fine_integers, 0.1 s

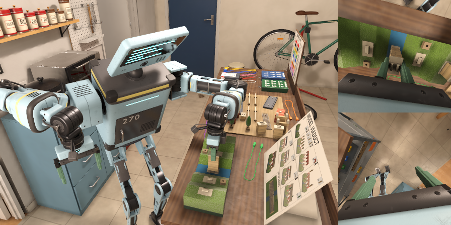R 411 -369 216, 0 0 -100, 0 -100 0, 110. L 503 150 105, 0 1 -100, -62 78 1, 29. Base. Camera 1127 -441 788, -75 45 -48, 54 84 -5
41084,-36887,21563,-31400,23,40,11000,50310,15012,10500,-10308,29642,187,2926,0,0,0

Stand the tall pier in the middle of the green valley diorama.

41054,-36908,21550,-31400,23,38,11000,50309,15011,10000,-10293,29634,186,40,-13,8,2
